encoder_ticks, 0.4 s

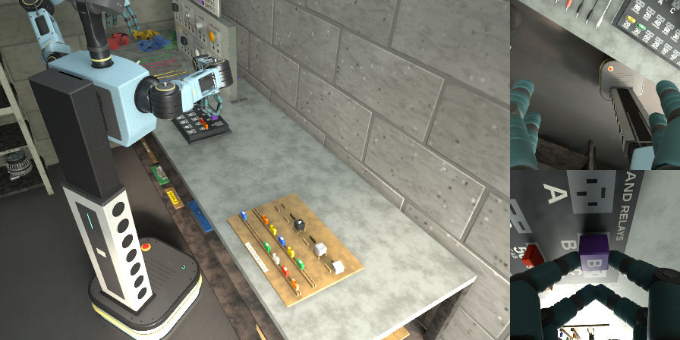R joints 88 6 -107 62 93 -99 86, 493 -99 919, -20 -38 -90, 86 -51 3, 19, tips 18 -18 129, 19 17 129, -19 5 126, -19 -5 126. L joints 153 53 -122 98 -52 107 -49, 400 272 1261, 0 0 -100, 0 -100 0, 112, tips 19 66 131, 19 -66 131, -19 -66 131, -19 66 131. Torso joints 732. Base. Camera -733 -1023 1828, 67 39 -63, 51 -86 1
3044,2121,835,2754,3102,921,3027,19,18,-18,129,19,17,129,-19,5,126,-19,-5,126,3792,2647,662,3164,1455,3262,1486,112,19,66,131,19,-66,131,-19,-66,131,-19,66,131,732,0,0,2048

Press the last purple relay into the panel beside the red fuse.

3038,2109,816,2731,3109,934,3015,4,19,12,112,19,-26,98,-19,-25,102,-19,26,101,3785,2640,662,3153,1454,3260,1480,112,19,66,131,19,-66,131,-19,-66,131,-19,66,131,731,0,0,2048
